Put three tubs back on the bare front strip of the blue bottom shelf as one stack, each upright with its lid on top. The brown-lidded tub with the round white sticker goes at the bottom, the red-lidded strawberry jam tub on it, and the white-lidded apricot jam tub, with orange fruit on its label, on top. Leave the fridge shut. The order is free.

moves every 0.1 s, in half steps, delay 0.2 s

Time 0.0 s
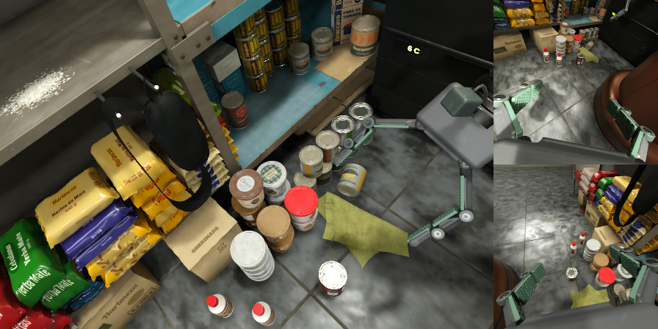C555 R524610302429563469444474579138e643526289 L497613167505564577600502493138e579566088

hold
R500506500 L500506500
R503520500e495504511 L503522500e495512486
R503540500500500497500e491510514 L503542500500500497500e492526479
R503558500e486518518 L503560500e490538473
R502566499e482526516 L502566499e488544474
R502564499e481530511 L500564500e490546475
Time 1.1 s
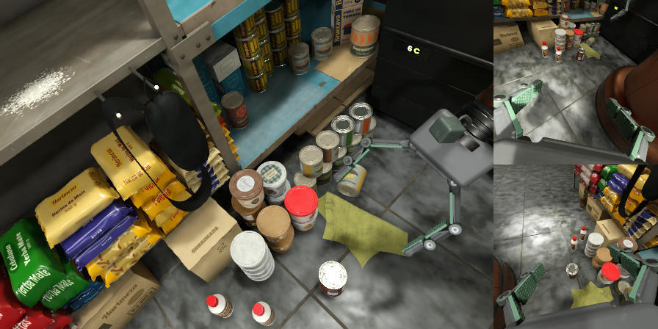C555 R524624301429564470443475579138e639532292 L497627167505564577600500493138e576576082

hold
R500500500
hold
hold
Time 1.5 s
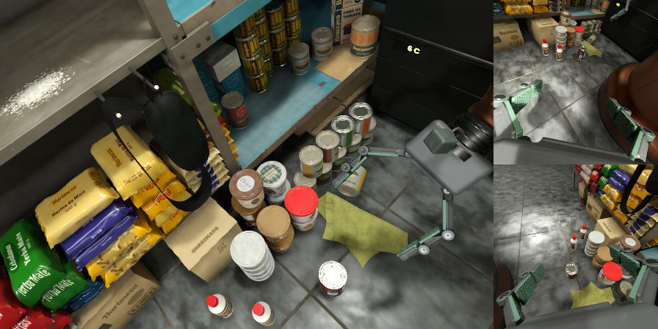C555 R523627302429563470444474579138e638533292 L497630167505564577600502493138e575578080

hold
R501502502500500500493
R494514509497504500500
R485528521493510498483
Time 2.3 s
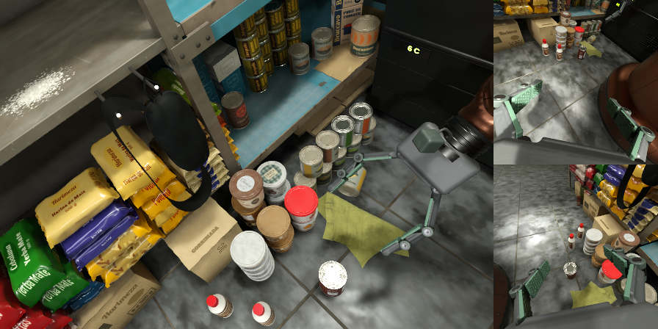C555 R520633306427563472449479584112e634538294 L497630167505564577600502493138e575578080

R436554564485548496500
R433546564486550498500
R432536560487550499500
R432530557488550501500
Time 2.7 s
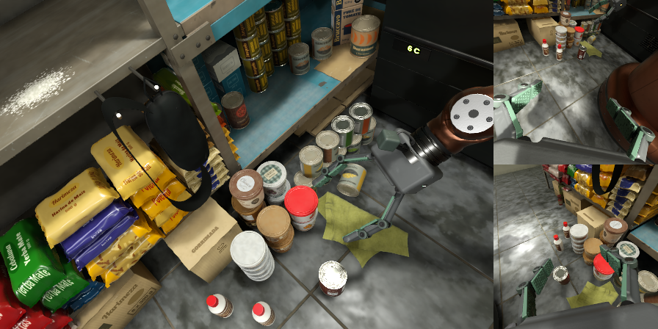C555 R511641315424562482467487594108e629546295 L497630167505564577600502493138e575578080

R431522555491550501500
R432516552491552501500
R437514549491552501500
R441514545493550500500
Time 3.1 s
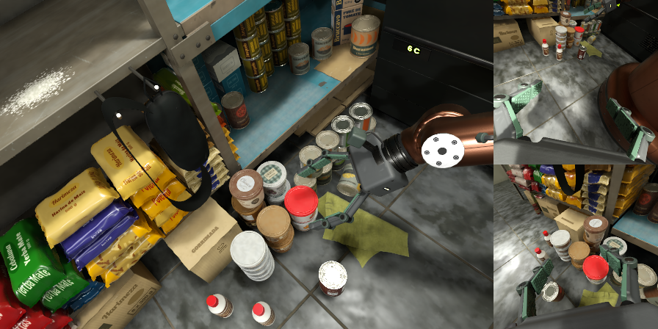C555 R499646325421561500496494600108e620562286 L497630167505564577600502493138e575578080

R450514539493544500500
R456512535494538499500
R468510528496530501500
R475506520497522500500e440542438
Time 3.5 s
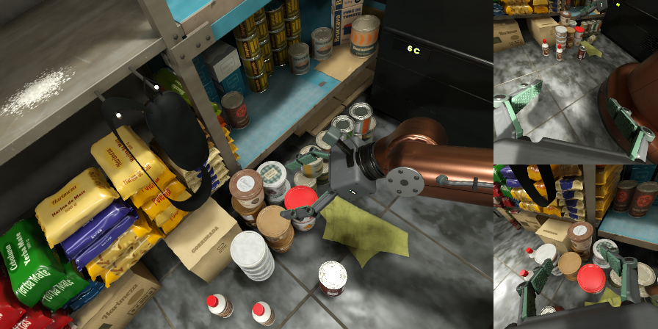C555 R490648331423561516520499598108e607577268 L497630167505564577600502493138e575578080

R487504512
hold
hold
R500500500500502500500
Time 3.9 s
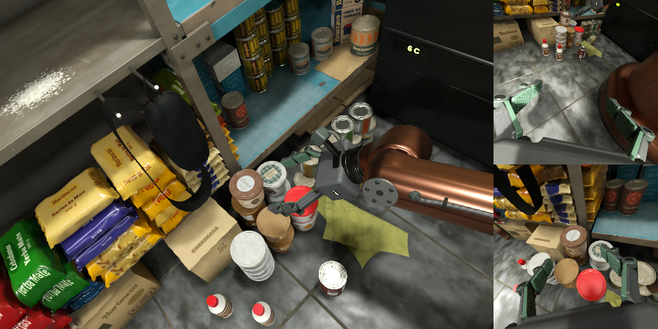C555 R487649334424561522529500596108e601582262 L497630167505564577600502493138e575578080

hold
hold
R488508504500500500497
R476520508500500500493
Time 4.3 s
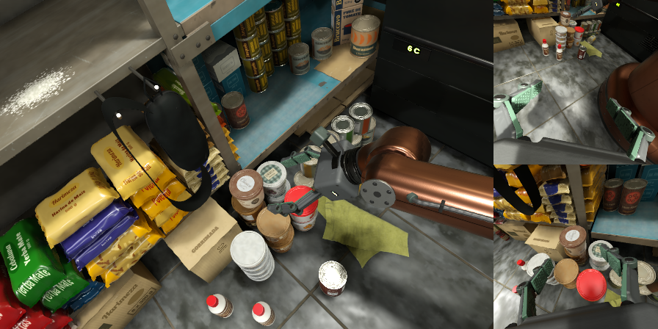C555 R487649334425562523530500596108e600583260 L497630167505564577600502493138e575578080

R456536515
R441548518500500500494
R435554520
R433554520
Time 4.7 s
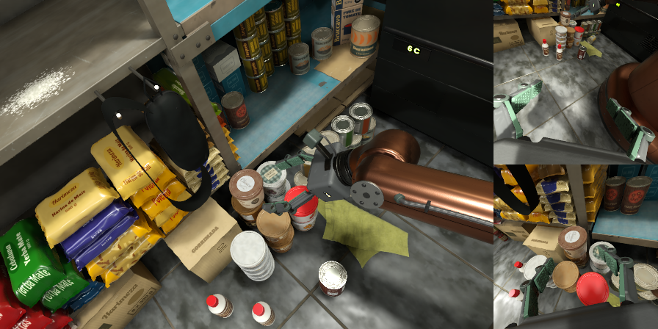C555 R483652335425562523529500596100e597584262 L497630167505564577600502493138e575578080

R437550519
R441546518502500499489
R452538515
R464530512
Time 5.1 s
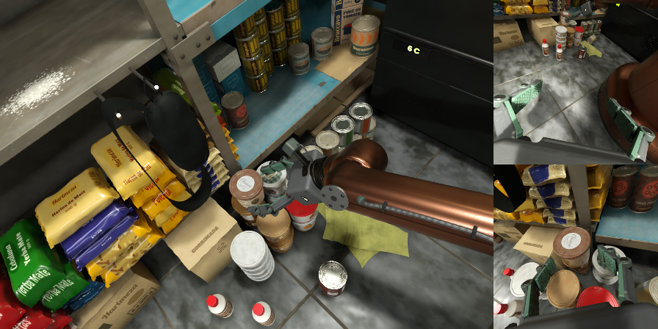C555 R472662339424561523529500596095e583588268 L497630167505564577600502493138e575578080

R478518507
hold
hold
R498500501500500500480
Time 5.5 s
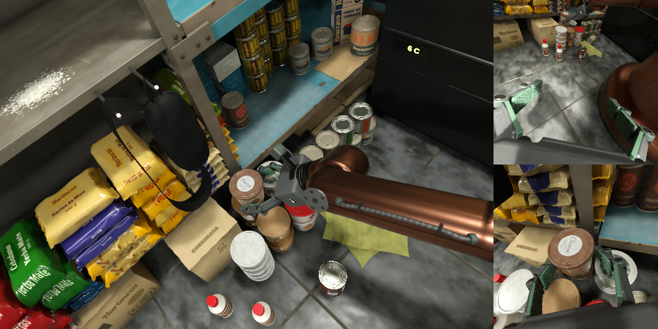C555 R467666340425562523529500596087e578590270 L497630167505564577600502493138e575578080

hold
R500500500
hold
hold
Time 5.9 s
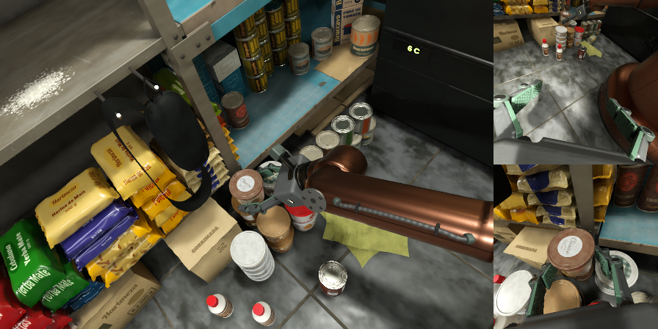C555 R467666340425562523529500596077e577590270 L497630167505564577600502493138e575578080

hold
hold
R500500500500500500495
R500498500
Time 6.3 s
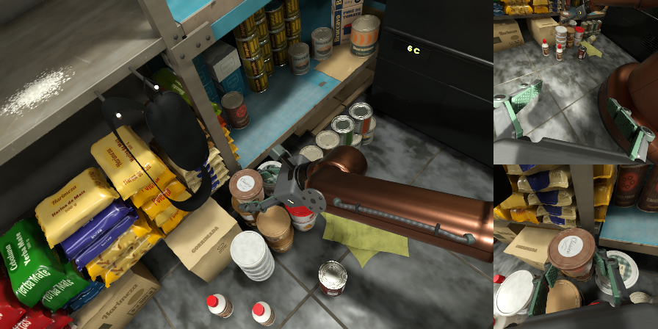C555 R467666340425561523529500596072e577590270 L497630167505564577600502493138e575578080

R506488501
R513478501
R527466503
R538458502
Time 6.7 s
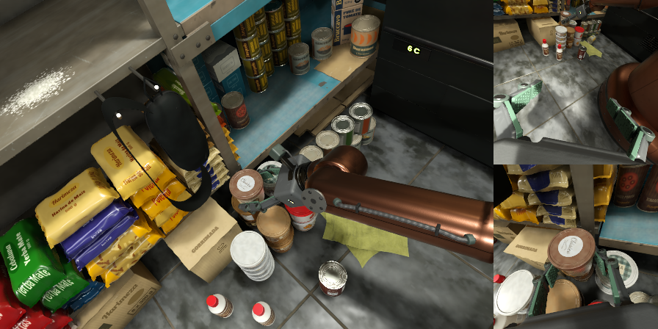C555 R467666340425562523529500596072e577590269 L497630167505564577600502493138e575578080

R545454504498502501500
R545454507
R533456508
R526466508e531490502
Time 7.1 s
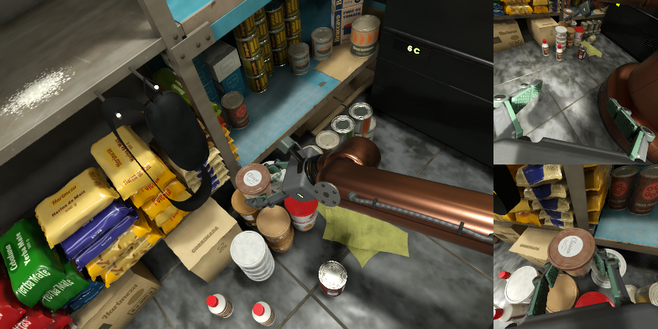C555 R473660340425562523530500595072e583589268 L497630167505564577600502493138e575578080

R515478504e521492502
Re512496503
hold
hold
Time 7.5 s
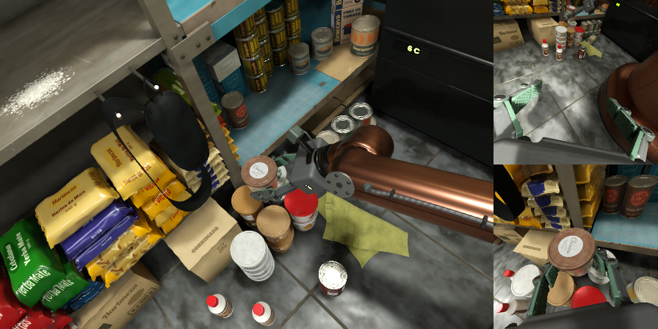C555 R477655342425562523530500595072e588587267 L497630167505564577600502493138e575578080

hold
R513494515501504502500e499502491
R526490533501508502500e495502486
R545488559501514502500e501500494
R559486581500516500500
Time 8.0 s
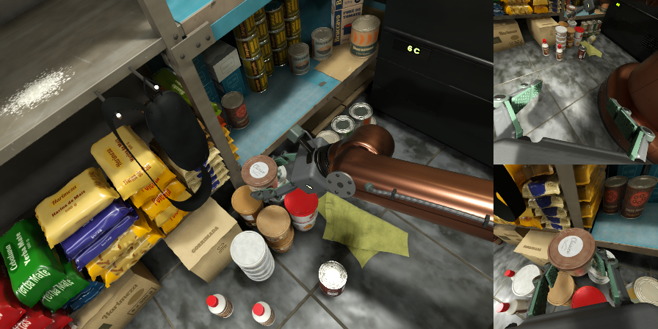C555 R477655342425562524530500595072e588587267 L497630167505564577600502493138e575578079

R568486604500520500500
R570484622500520500500
R563486637500520500500
R552492645502516499500
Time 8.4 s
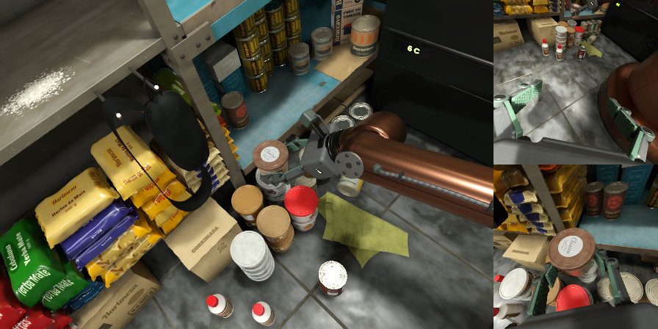C555 R485653353427561529538500593072e589586268 L497630167505564577600502493138e575578080

R537498649502514499500
R524502651502510499500
R513504649500508500500e459462624
R507504646500506500500e450456625
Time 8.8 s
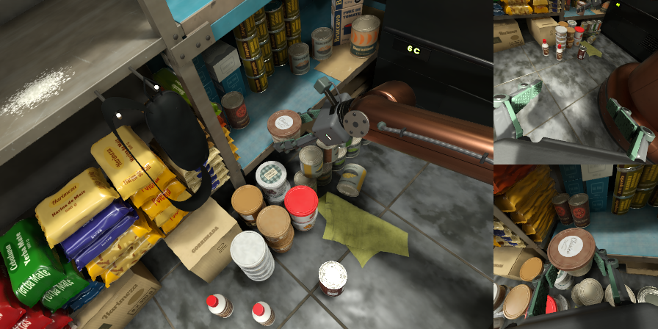C555 R494652374430561536546500589072e589584281 L497630167505564577600502493138e575578080

R504506628500506500500e445456612
R505510608e441462592
R501518576e444474566
R503524548e452484543
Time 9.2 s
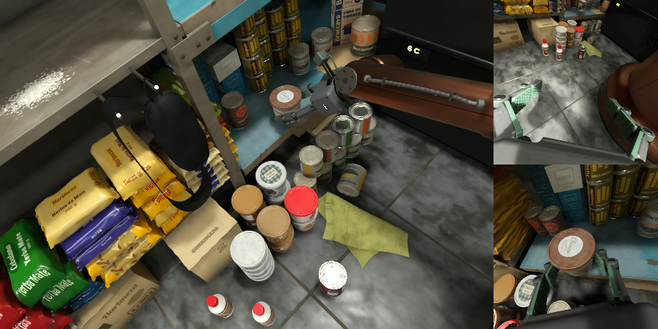C555 R495654397431561538549501587072e582577300 L497630167505564577600502493138e575578080

R502520523e468492524
hold
hold
hold
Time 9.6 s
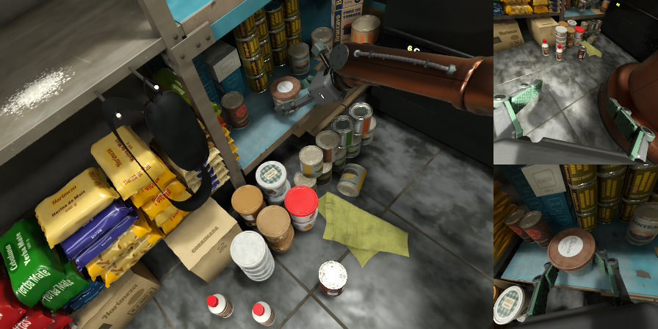C555 R495657407431561539550501587072e573574309 L497630167505564577600502493138e575578080

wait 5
R500496500
hold
hold
R500498500
R500504500
R500508500
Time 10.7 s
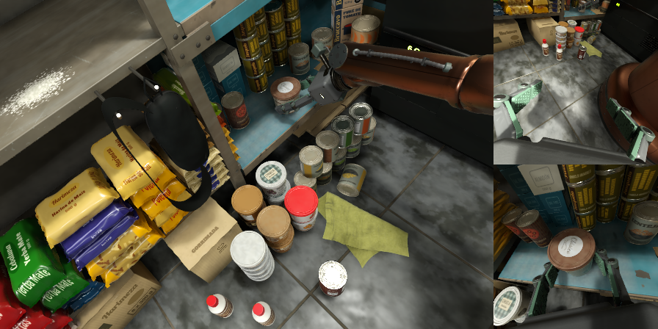C555 R495658407432561539550500587072e573574309 L497630167505564577600502493138e575578080

R500512500
R500512500
R502512499
R502512499
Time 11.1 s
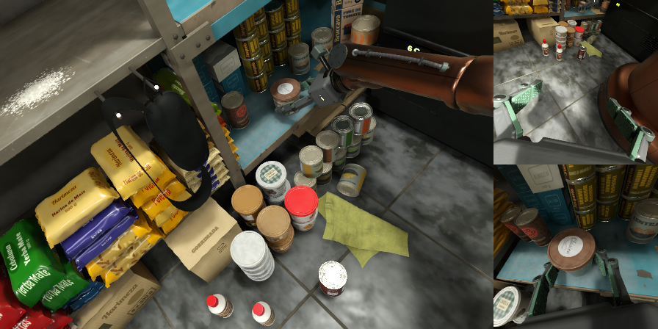C555 R495659407432561539550500587072e571574310 L497630167505564577600502493138e575578080

R502514499
R502496499
hold
hold
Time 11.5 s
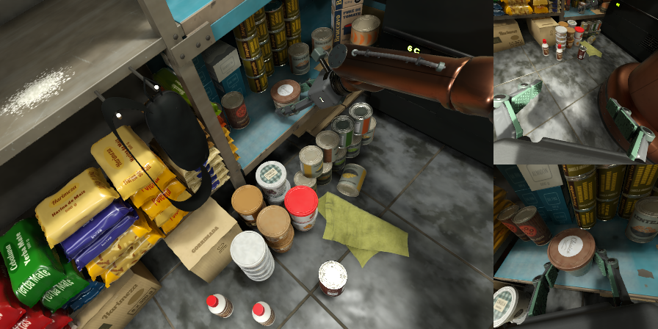C555 R495661407431561540550500587072e570574310 L497630167505564577600502493138e575578080

hold
hold
hold
R500498500500500500522
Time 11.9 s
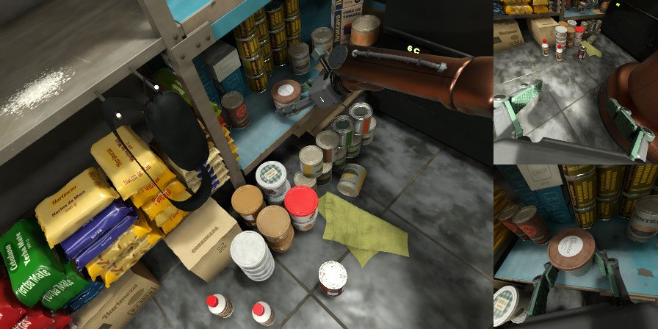C555 R495660407432561539550500587072e570574310 L497630167505564577600502493138e575578080

hold
hold
hold
hold
R500500500
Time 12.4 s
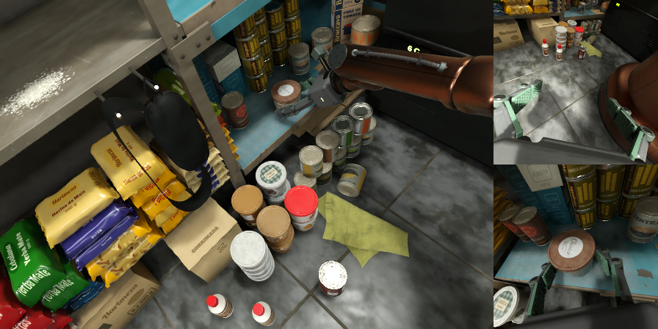C555 R495660407432561539550500587085e570574310 L497630167505564577600502493138e575578080

R500500500
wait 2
R512492493
R528486484
R552474469
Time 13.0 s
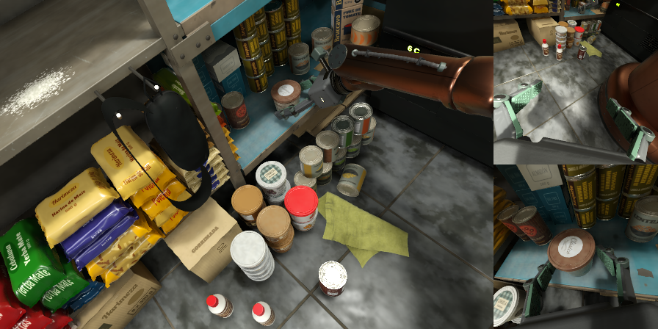C555 R495660407432562539550500587094e571574310 L497630167505564577600502493138e575578080

R570466456
R583462437500498500500
R589466418501494502505
R578480396501490502500
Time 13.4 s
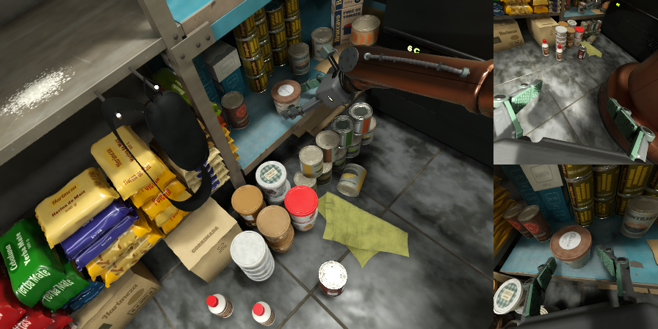C555 R503657403432562539550500586094e584575303 L497630167505564577600502493138e575578080

R560496379501484502508
R540512369500480503500
R526524362501478504500
R517530361501476504500
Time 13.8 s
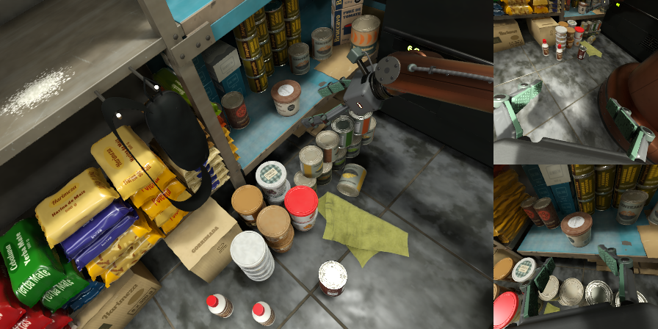C555 R514654387430562536546500589102e601574290 L497630167505564577600502493138e575578080

R513534359500476503504
R512534360500474503500
R510536361498474501500
R508534365500476500500
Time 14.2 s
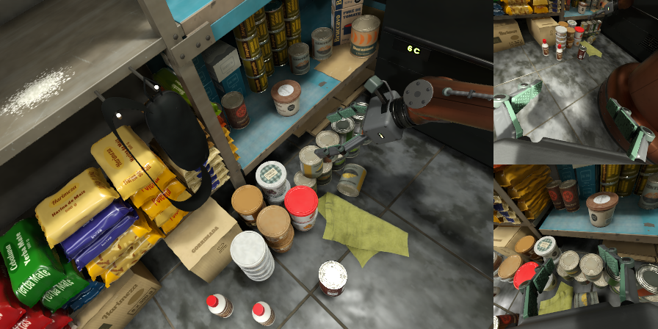C555 R517658368426561529536500593105e607574282 L497630167505564577600502493138e575578080

R505532375500478500500
R506528389500480500500
R504524408498482501500
R503518426498486501500
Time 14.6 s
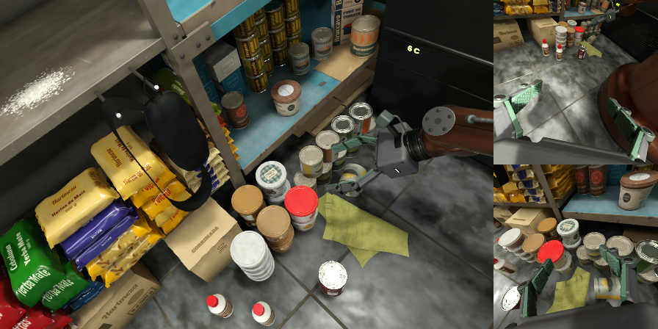C555 R519663347423561519524499597106e611574272 L497630167505564577600502493138e575578080

R503514446498490501500
R502508466
hold
R500502493500498500500
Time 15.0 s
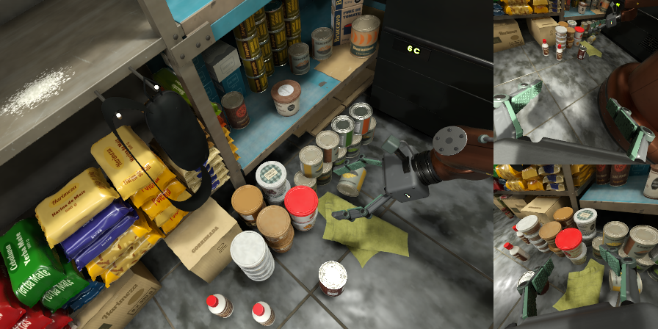C555 R519667334421560513516500599106e613574266 L497630167505564577600502493138e575578080

hold
hold
hold
hold
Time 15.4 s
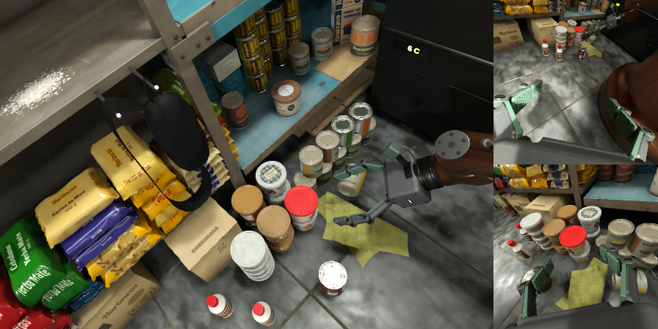C555 R519667332421560512515500599106e613574266 L497630167505564577600502493138e575578080

hold
hold
R501500502
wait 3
R490508503
R475518506500500500496
R452534513
R436546514
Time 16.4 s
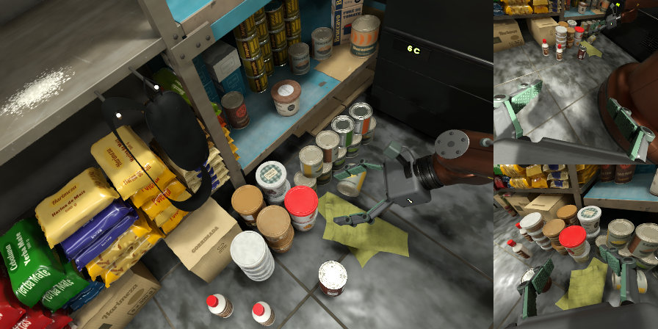C555 R519668332421560512515500599106e612574267 L497630167505564577600502493138e575578080

R425552515
R423556514
R428552513
R438548510500500500485
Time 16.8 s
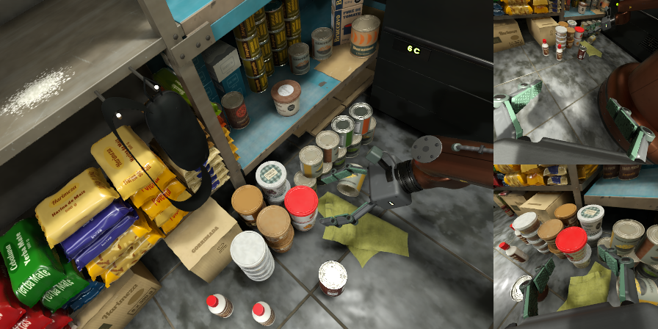C555 R511674334421560512514500599102e605578270 L497630167505564577600502493138e575578080

R449538508
R462530506
R475518503
hold
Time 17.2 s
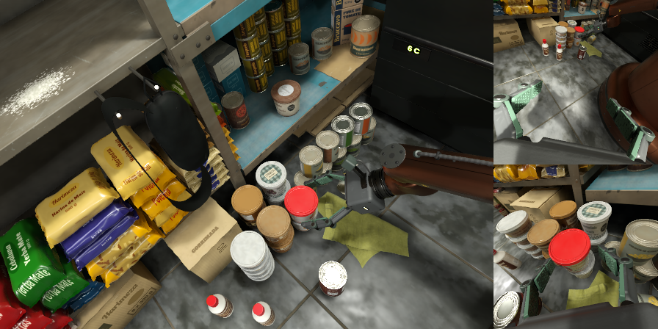C555 R500682336421560511514500599095e592584275 L497630167505564577600502493138e575578080

hold
R500500500499500498480
R500500500
hold
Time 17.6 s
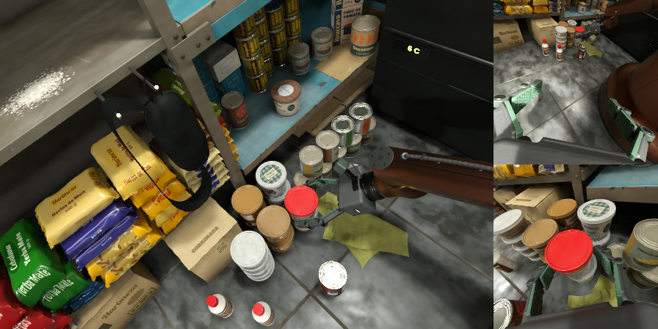C555 R497684336421560512514500599087e590584276 L497630167505564577600502493138e575578080

hold
hold
hold
hold
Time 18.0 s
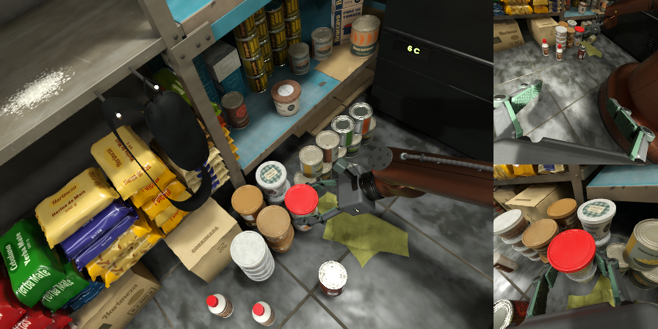C555 R497684336421560511514500599072e590584276 L497630167505564577600502493138e575578080

hold
R502498499
R506488501
R510474503
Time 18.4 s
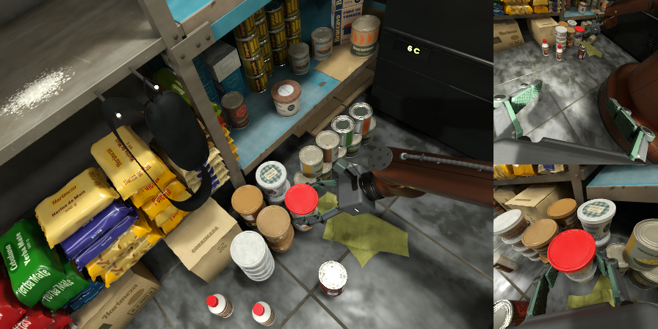C555 R497684337421560511514500599072e590584276 L497630167505564577600502493138e575578080

R516454505501502502500
R520438507501504502500
R525432507501506502500
R523432508501506502500
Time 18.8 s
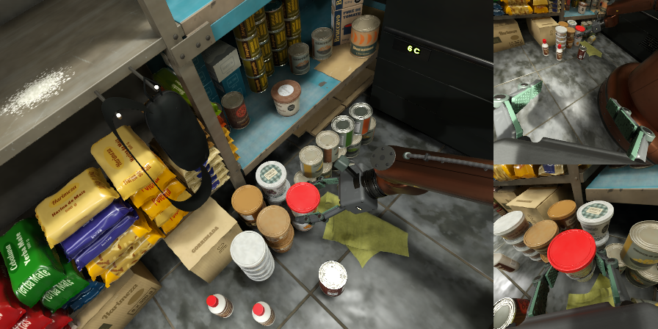C555 R499681337421561511515500599071e593583275 L497630167505564577600502493138e575578080

R518444507501506502500
R514456505
R508472504501504502500
hold
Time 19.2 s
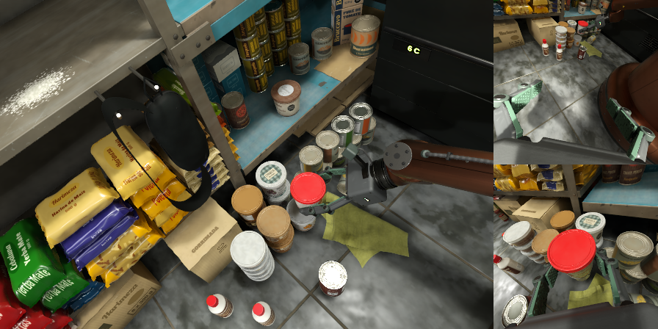C555 R502672338422561514518500598071e602580272 L497630167505564577600502493138e575578080

hold
R500496500
hold
hold
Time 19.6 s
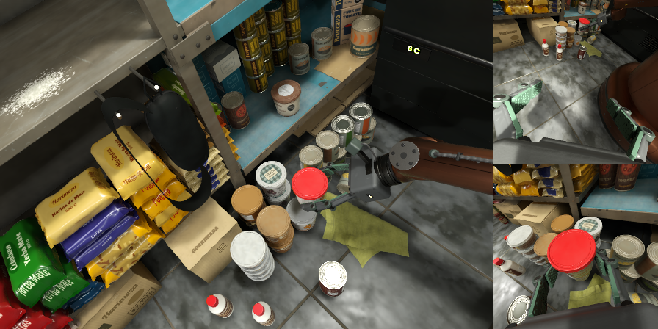C555 R503668338422560516519500598071e604579271 L497630167505564577600502493138e575578080

R499486513500502500500
R498470528500504500500
R496448552500508500500
R494428574500510500500
R493412592500514500500
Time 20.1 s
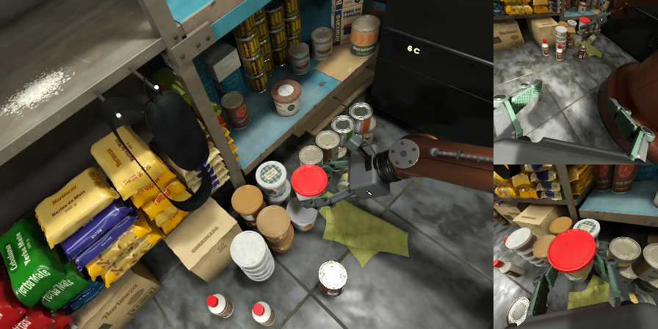C555 R503666341422560517521500598071e604579271 L497630167505564577600502493138e575578080

R492402605501516502500
R493398612501516502500
R492400618501516502500
R490406626501518502500
